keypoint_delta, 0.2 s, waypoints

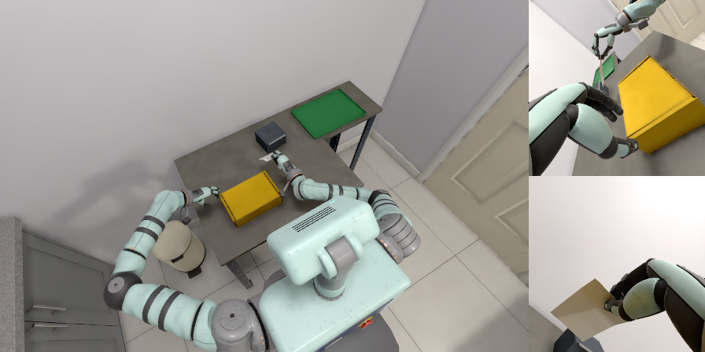R -21 874 631, -45 53 72, -26 -85 46, 0, tips 13 36 103, 17 44 105, 4 45 105. L -270 897 453, 16 98 14, -74 21 -64, 37, tips 13 -14 104, 18 -64 105, 3 -64 105. Base. Camera 1852, -6 85 53, 100 7 0

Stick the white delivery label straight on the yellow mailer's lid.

R478490449504500502504500502t501508497i500492497m500497499 L501500500497501496503499502t500500500i500500500m500500500 B500500500
